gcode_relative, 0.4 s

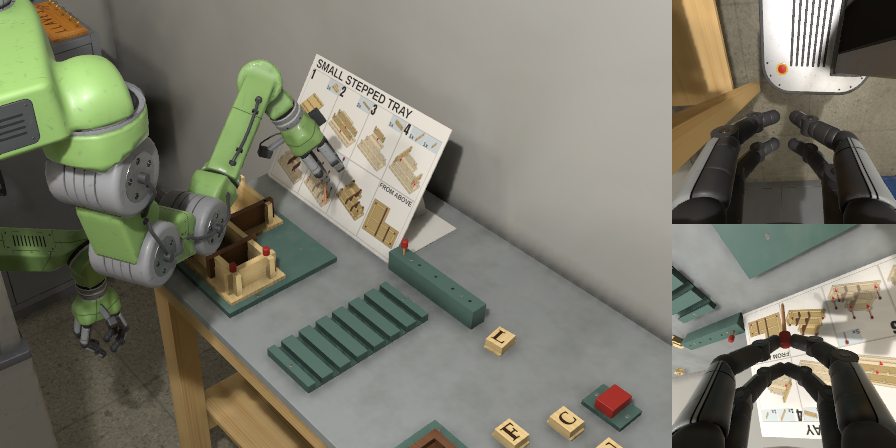R 603 32 982, 49 -17 -85, 31 95 -1, 7, tips 18 -9 145, 18 13 145, -18 5 145, -18 -4 145. L 134 195 630, 0 0 -100, -100 0 0, 9, tips 18 13 147, 18 -12 146, -18 -12 147, -18 13 146. Base. Camera -231 -1192 1980, 45 65 -61, 82 -57 0

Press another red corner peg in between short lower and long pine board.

T1 G91 G1 X-30.6 Y83.6 Z-0.2 A-0.1 B-0.1 C8.5 S0.0
T2 G91 G1 X-0.3 Y0.3 Z0.0 A0.0 B0.0 C0.0 S9.6
